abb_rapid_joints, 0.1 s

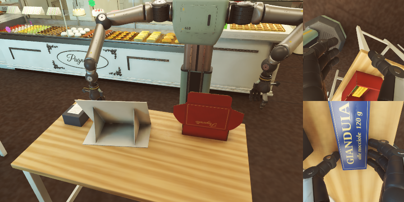R joints 78 72 -125 77 -44 5 -80, 398 -586 817, 0 -1 -100, -100 2 0, 54, tips 0 -37 144, 23 36 146, 0 35 146, -23 35 146. L joints 89 94 -124 134 -63 -23 -36, 255 396 922, 1 -1 -100, 94 33 1, 59, tips 0 40 145, 23 -38 146, 0 -38 147, -23 -37 147. Torso joints 855. Base. Camera 1427 114 1642, -80 -25 -55, -28 96 -3
T_ROB_R: MoveAbsJ [78.1,71.9,-124.7,77.4,-44.4,5.0,-79.9], vmax, fine, tool0;
T_ROB_R: g_MoveTo 54.2;
T_ROB_R: Set_thumb [0.0,-36.6,144.5];
T_ROB_R: Set_index [23.0,35.8,146.3];
T_ROB_R: Set_middle [0.0,35.4,146.1];
T_ROB_R: Set_ring [-23.0,35.2,145.9];
T_ROB_L: MoveAbsJ [89.3,93.6,-123.6,134.2,-63.2,-23.2,-35.5], vmax, fine, tool0;
T_ROB_L: g_MoveTo 59.5;
T_ROB_L: Set_thumb [0.0,39.6,145.0];
T_ROB_L: Set_index [23.0,-37.9,146.4];
T_ROB_L: Set_middle [0.0,-37.6,146.8];
T_ROB_L: Set_ring [-23.0,-37.5,147.1];
Set_torso [855.2];
Set_base [0.0,0.0,0.0];

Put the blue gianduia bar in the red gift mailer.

T_ROB_R: MoveAbsJ [77.7,71.8,-124.8,77.2,-43.9,5.0,-79.8], vmax, fine, tool0;
T_ROB_R: g_MoveTo 38.2;
T_ROB_R: Set_thumb [0.0,-20.6,141.5];
T_ROB_R: Set_index [23.0,25.8,145.3];
T_ROB_R: Set_middle [0.0,24.4,145.1];
T_ROB_R: Set_ring [-23.0,25.2,144.9];
T_ROB_L: MoveAbsJ [89.3,93.5,-123.5,134.3,-63.4,-23.2,-35.3], vmax, fine, tool0;
T_ROB_L: g_MoveTo 59.6;
T_ROB_L: Set_thumb [0.0,39.9,145.0];
T_ROB_L: Set_index [23.0,-37.4,146.5];
T_ROB_L: Set_middle [0.0,-37.7,146.8];
T_ROB_L: Set_ring [-23.0,-37.6,147.1];
Set_base [-0.1,0.1,0.0];
